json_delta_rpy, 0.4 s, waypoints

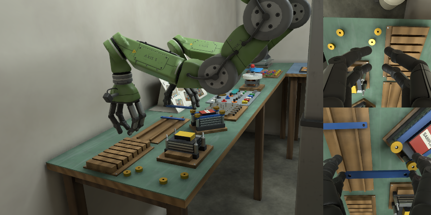R 438 -175 120, 1 -1 -100, -100 0 -1, 125, tips 18 -71 147, 18 71 147, -18 71 147, -18 -71 147. L 420 229 153, -1 0 -100, 100 0 -1, 21, tips 18 20 146, 18 -17 146, -18 -18 146, -18 18 146. Base. Camera -119 898 464, 50 -82 -28, -86 -50 -7

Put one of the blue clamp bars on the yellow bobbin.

{"right": {"position": {"x": -56.7, "y": 79.5, "z": -1.1}, "rotation": {"roll": 0.4, "pitch": 0.5, "yaw": 0.0}, "thumb": {"thumb_x": 0.0, "thumb_y": 0.2, "thumb_z": 0.1}, "index": {"index_x": 0.0, "index_y": -0.1, "index_z": 0.1}, "middle": {"middle_x": 0.0, "middle_y": -12.2, "middle_z": 3.4}, "ring": {"ring_x": 0.0, "ring_y": 12.2, "ring_z": 3.5}}, "left": {"position": {"x": 0.6, "y": 0.4, "z": 0.1}, "rotation": {"roll": 0.0, "pitch": -0.1, "yaw": 0.0}, "grip": 0.20, "thumb": {"thumb_x": 0.0, "thumb_y": 0.9, "thumb_z": 0.8}, "index": {"index_x": 0.0, "index_y": -3.6, "index_z": 0.9}, "middle": {"middle_x": 0.0, "middle_y": -3.6, "middle_z": 0.9}, "ring": {"ring_x": 0.0, "ring_y": 3.6, "ring_z": 0.9}}, "base": {"forward": 0.2, "left": -0.1, "turn_left": 0.0}}
